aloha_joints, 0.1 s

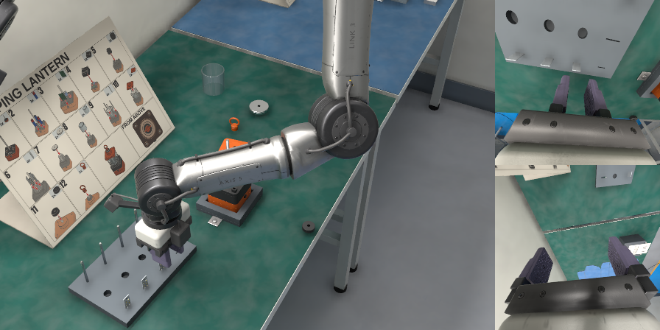R joints 47 16 -37 86 41 -115 38, 577 -150 359, 0 0 -100, 0 100 0, 94. L joints 21 17 -55 85 27 -84 134, 407 88 76, 0 0 -100, -100 9 0, 28. Torso joints 587. Base. Camera 1008 584 1046, -63 -34 -70, -47 88 -1
[0.367, 0.305, -0.966, 1.482, 0.478, -1.468, 2.346, 0.29, 0.823, 0.288, -0.651, 1.507, 0.719, -2.009, 0.669, 1.00, 0.587, 0.000, 0.000, 0.000]

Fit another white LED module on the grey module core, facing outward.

[0.373, 0.291, -0.968, 1.440, 0.475, -1.441, 2.329, 0.29, 0.823, 0.288, -0.650, 1.507, 0.720, -2.009, 0.668, 1.00, 0.587, 0.000, 0.000, 0.000]
